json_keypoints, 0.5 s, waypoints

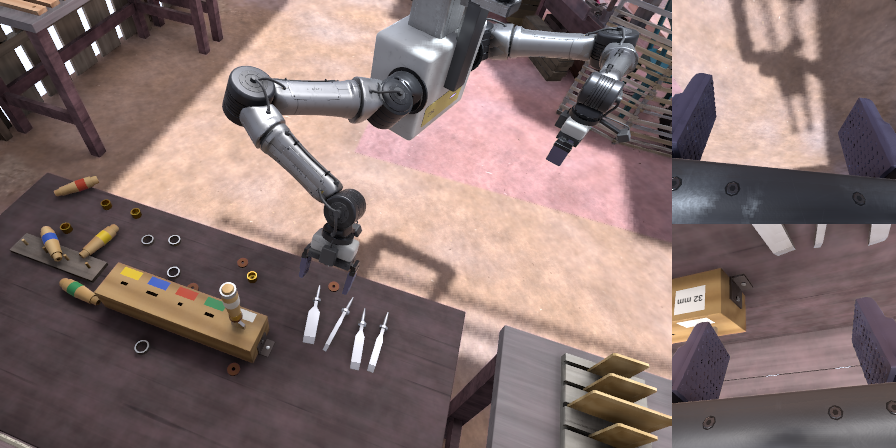R 221 -664 157, 16 -47 -87, 94 33 0, 94. L 449 2 265, 0 0 -100, 0 -100 0, 94. Base. Camera 525 -1048 983, -37 49 -79, 75 66 6
{"right": {"points": [201.5, -606.9, 260.5, 167.4, -682.5, 156.7, 275.0, -644.7, 156.5]}, "left": {"points": [448.8, 2.4, 384.9, 448.9, -54.8, 265.0, 448.9, 59.2, 264.8]}, "base": [0.0, 0.0, 0.000]}

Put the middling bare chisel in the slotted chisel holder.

{"right": {"points": [201.1, -606.5, 260.3, 167.2, -682.1, 156.5, 274.7, -644.2, 156.4]}, "left": {"points": [448.9, 2.5, 384.9, 448.9, -54.5, 264.9, 448.8, 59.5, 264.9]}, "base": [-27.4, -11.7, 0.146]}
